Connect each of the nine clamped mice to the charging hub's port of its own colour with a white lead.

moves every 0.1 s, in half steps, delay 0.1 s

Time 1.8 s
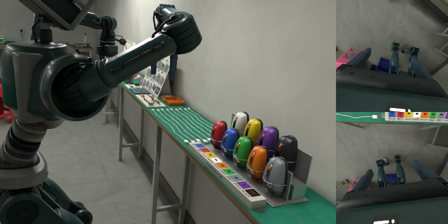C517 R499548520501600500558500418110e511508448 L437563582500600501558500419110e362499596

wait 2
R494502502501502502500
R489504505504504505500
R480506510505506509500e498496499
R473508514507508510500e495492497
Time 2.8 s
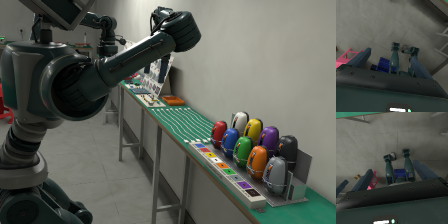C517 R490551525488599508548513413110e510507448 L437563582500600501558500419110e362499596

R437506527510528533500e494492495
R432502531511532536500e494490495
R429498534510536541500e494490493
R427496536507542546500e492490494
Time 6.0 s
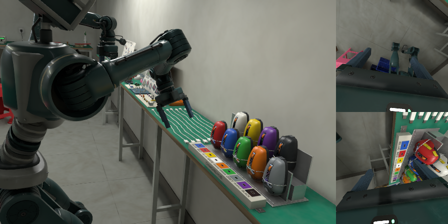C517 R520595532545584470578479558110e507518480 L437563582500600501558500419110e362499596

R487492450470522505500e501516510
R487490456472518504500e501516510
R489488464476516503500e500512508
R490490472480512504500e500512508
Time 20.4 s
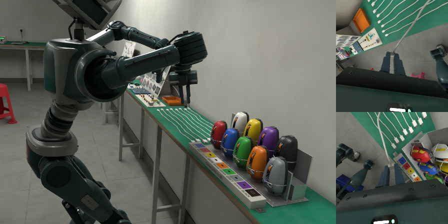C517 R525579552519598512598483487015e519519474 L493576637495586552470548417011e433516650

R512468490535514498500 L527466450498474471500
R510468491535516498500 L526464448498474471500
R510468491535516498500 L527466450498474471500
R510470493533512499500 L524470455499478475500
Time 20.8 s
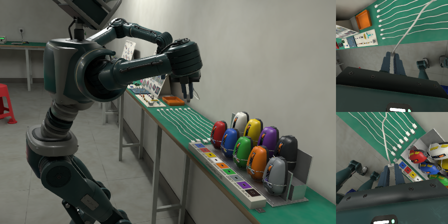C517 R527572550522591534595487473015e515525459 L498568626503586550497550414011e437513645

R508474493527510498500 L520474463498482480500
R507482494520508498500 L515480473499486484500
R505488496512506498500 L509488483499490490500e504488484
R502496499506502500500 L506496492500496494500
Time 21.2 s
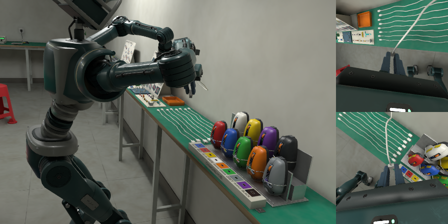C517 R529567549526584548593492464015e510531449 L502563619509586550515549414011e440510640

hold
R500500500500500500500 L501500502500500500500
hold
hold
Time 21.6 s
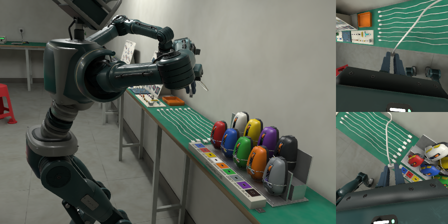C517 R529567549526583549593492464015e509532448 L503563619509586550517549414011e440509639

hold
hold
B501497496
B503493489
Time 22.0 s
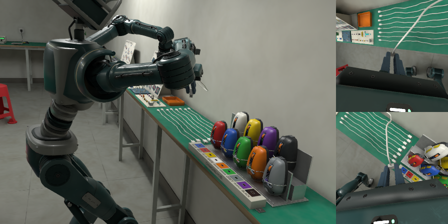C517 R529567549526583549593492464015e509532448 L503563619509586550517549414011e440509639

B505488481
B507483474
B510479467
B512474460
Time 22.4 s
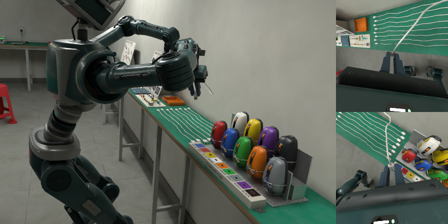C517 R534567538529583547590492458015e508532441 L512563610512586550511548413011e449509635

B513470453
B513467448
B514465445
B516463441
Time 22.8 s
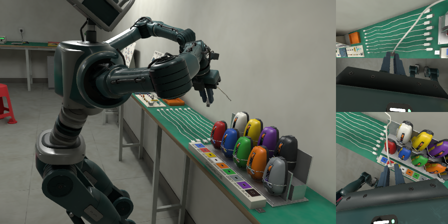C517 R544567513535583543584492446015e505532421 L532563587519586548499549413011e471509621

B517461438
B517460436
B516460437
B516460438
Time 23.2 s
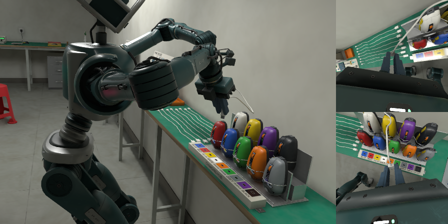C517 R552567479542583536573492432015e497532396 L553563553527586544484549414011e499509599

B516461440
B515464443
B514466447
B513469451
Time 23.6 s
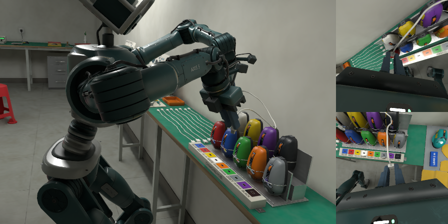C517 R553567445548583528560492420015e485532372 L567563518534586538469549418011e522509572

B512473457
B510477462
B508481470
B506486477
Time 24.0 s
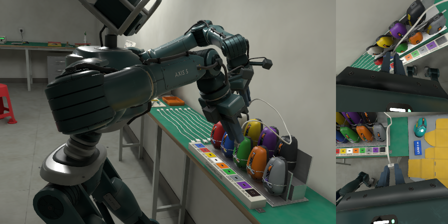C517 R550567421551583522550492414015e472532356 L573563492538586534460549423011e535509549

B505490485
B502495493
hold
hold
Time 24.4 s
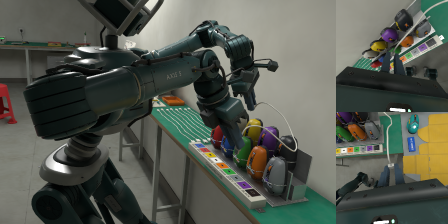C517 R548567414552583520547492412015e468532351 L574563484540586532457549424011e540509540

hold
hold
hold
hold
R503502497 L503502497498498499500
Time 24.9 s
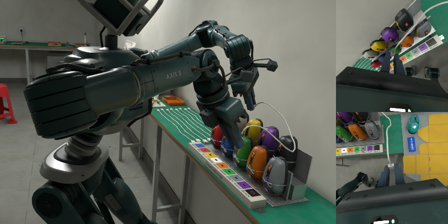C517 R548567414552583520547492412015e467532351 L574563484540586532457549424011e539509541

R507506494502500499500 L505506490494494495500
R511510488503502497500 L509510483491488490500
R516514485 L514512477488484487500
R521516481503504495500 L519516471483480484500
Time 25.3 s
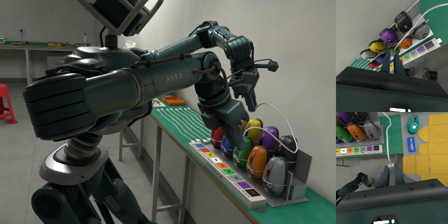C517 R549567413552583521547493412015e467533350 L575564483541586531460548422011e540510539

R527518477505504494500 L522518468482476480500
R526520476505504494500 L523520466479476479500
R526520476505504496500 L523518464479476479500
R526520476505504496500 L523520464479476479500
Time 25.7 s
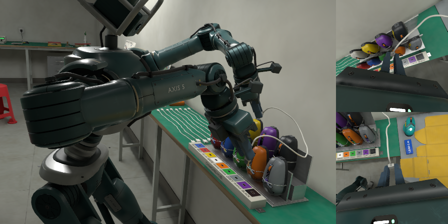C517 R554571409556580522544494410015e466535350 L579568476548583528481540410011e541512535

R526520476505502494500 L523518466479474479500
R526522476505502494500 L523518466480476481500
R524520476505504494500 L521518467480476481500
R526520476505504494500 L523520466479476479500
